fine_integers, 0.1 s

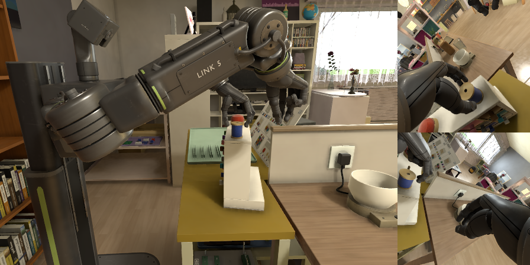R 583 -341 1092, 11 9 -99, 76 64 14, 6, tips 12 30 105, 20 48 105, 5 48 105, -8 34 56, -17 33 50. L 523 -173 1041, 2 -2 -100, -98 21 -3, 42, tips 12 -12 105, 20 -67 106, 5 -67 105, -8 -34 55, -18 -33 50. Base. Camera 386 -821 1200, 4 96 -27, 100 -5 -2
58291,-34086,109161,12992,27857,1973,575,1204,3002,10479,1981,4832,10531,484,4842,10469,-814,3385,5559,-1746,3320,4991,52284,-17329,104147,-19630,24417,-453,4175,1249,-1233,10451,2043,-6655,10555,545,-6681,10538,-840,-3383,5533,-1822,-3324,4956,0,0,0

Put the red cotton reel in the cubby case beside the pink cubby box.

58280,-34099,109163,12991,27855,1965,557,1163,3057,10407,1914,4766,10522,484,4851,10472,-822,3392,5494,-1727,3321,5005,52738,-15109,105970,-19636,24427,-457,4240,1249,-1133,10451,2040,-6664,10553,540,-6725,10532,-841,-3386,5563,-1735,-3327,5037,1,4,0
